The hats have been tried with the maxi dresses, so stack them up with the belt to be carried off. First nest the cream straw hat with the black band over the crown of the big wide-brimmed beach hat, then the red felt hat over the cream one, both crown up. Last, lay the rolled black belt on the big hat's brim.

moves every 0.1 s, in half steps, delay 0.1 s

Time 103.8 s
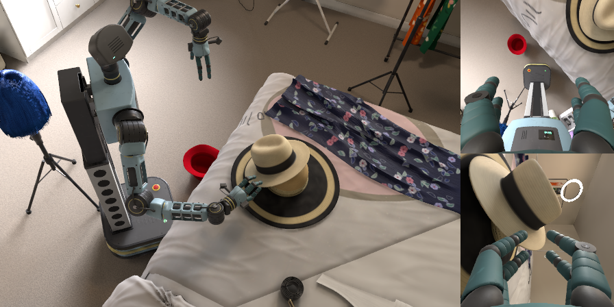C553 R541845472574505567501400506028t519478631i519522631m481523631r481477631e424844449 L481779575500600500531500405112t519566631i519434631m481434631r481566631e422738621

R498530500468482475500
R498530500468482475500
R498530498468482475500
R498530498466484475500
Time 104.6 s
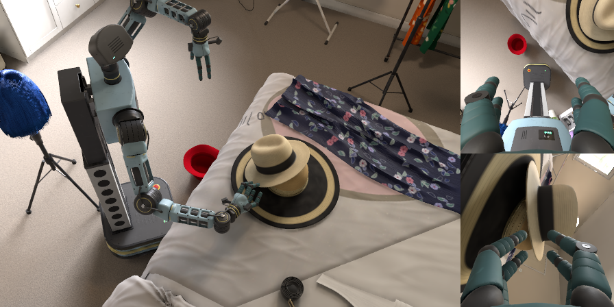C553 R541856472562512577469413539030t519477631i519523631m481523631r481477631e433844450 L481779575500600500531500405112t519566631i519434631m481434631r481566631e422738621

R514508524
R514504528
R511500520
hold
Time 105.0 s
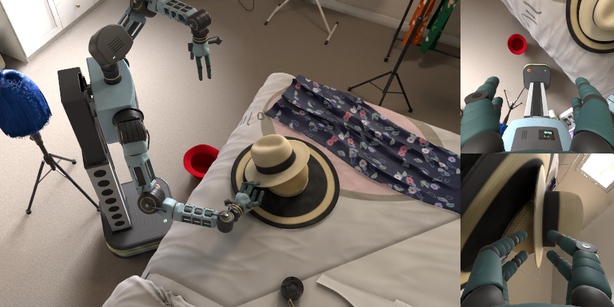C553 R543858475560514579463418543030t519477631i519523631m481523631r481477631e436844451 L481779575500600500531500405112t519566631i519434631m481434631r481566631e422738621

hold
hold
hold
hold
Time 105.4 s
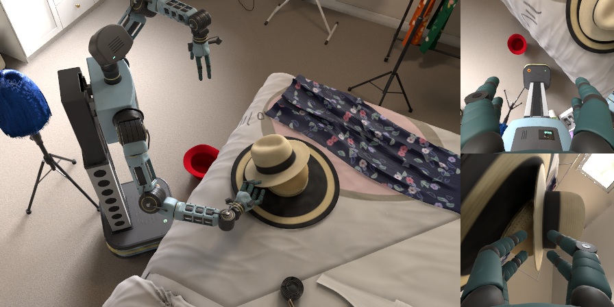C553 R544858476560514579463418543030t519477631i519523631m481523631r481477631e436844452 L481779575500600500531500405112t519566631i519434631m481434631r481566631e422738621

hold
R505498513
R514500524
R520502532e521508520
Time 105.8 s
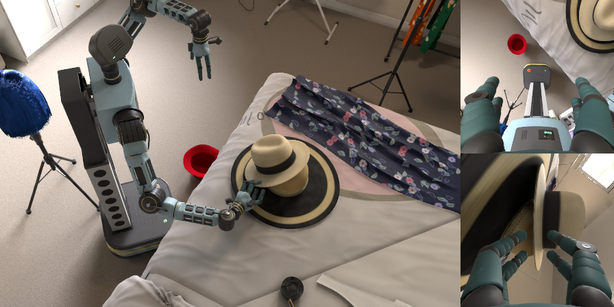C553 R544858477560514579463418543030t519477631i519523631m481523631r481477631e436844452 L481779575500600500531500405112t519566631i519434631m481434631r481566631e422738621

R519504531
R513502522
hold
R499498504
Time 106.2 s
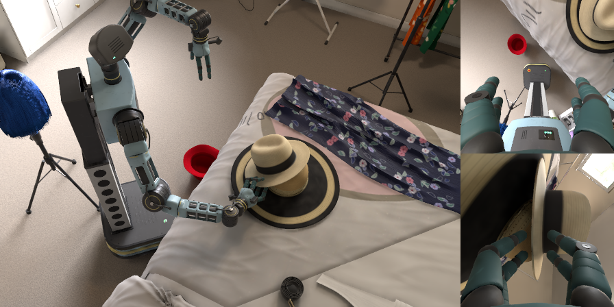C553 R547859481560514579463418543030t519477631i519523631m481523631r481477631e439845455 L481779575500600500531500405112t519566631i519434631m481434631r481566631e422738621

hold
hold
hold
hold
